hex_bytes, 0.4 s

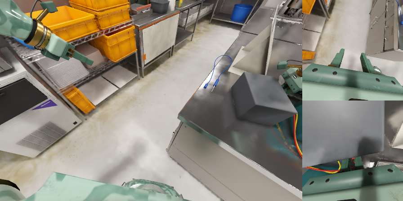R 575 381 323, -3 100 0, 30 0 95, 13. L -255 231 382, 38 80 46, 77 0 -64, 50. Base. Camera 427, 0 79 61, 100 0 0

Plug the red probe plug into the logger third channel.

8BE7F9807800800800FFF8038048018008008008C38007F97FA
